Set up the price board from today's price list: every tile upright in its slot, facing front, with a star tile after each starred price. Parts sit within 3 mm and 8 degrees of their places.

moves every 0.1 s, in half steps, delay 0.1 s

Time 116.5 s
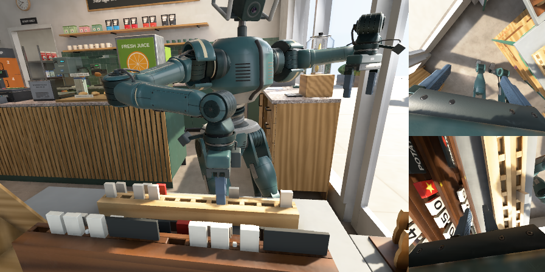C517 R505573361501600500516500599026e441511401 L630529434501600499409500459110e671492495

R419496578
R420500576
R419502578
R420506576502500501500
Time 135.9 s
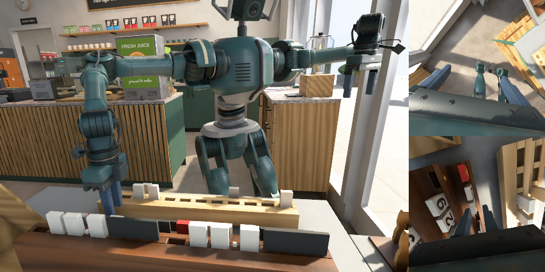C517 R442579364501600500516500599026e418495430 L630529434501600499409500459110e671492495

R526480606e483458576
R527496612e489456575
R527514612e495462563
R526532603e500470546
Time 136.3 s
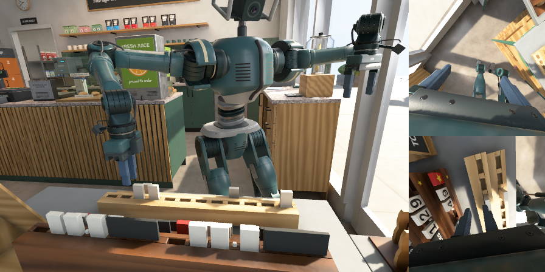C517 R447573385500600500517500599026e414486446 L630529434501600499409500459110e671492495

R519544577e501484523
R511548544
R505538518
R501520506
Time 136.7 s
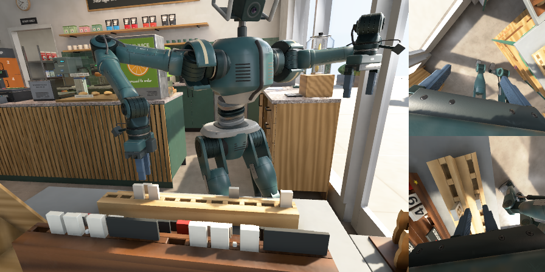C517 R450581402500600500517500599026e414482452 L630529434501600499409500459110e671492495

hold
hold
hold
R501510498
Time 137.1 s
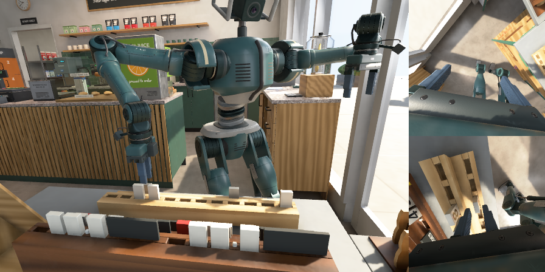C517 R451584403500600500517500599026e414483451 L630529434501600499409500459110e671492495

R501522498
R500532500
R498536499
R500530500
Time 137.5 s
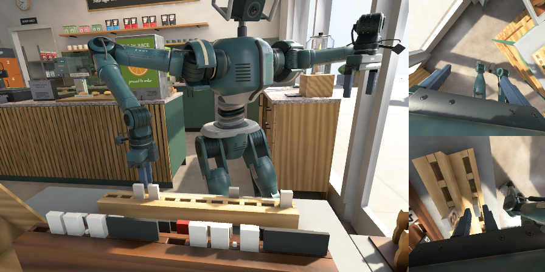C517 R451590402500600500517500599026e414485446 L630529434501600499409500459110e671492495

R500522500500500500474
R500512500
R500506500
hold
